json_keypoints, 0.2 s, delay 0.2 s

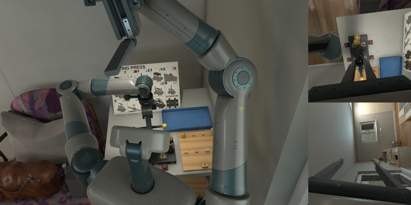R -2 -5 1904, -93 -35 9, 1 -25 -97, 128. L 505 277 1083, 0 0 -100, 83 56 0, 28. Base. Camera -316 -307 2119, 63 41 -66, 49 -87 -7
{"right": {"points": [109.6, 37.0, 1893.3, -2.5, 12.8, 1975.3, -1.7, -23.8, 1831.9]}, "left": {"points": [505.2, 277.2, 1202.5, 525.5, 290.6, 1082.6, 485.4, 263.3, 1082.5]}, "base": [0.0, 0.0, 0.000]}

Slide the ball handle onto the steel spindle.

{"right": {"points": [109.5, 36.4, 1893.4, -2.6, 12.1, 1975.3, -1.8, -24.4, 1831.9]}, "left": {"points": [505.6, 276.7, 1199.8, 514.0, 282.8, 1079.8, 497.4, 271.5, 1079.7]}, "base": [0.2, -0.1, 0.000]}
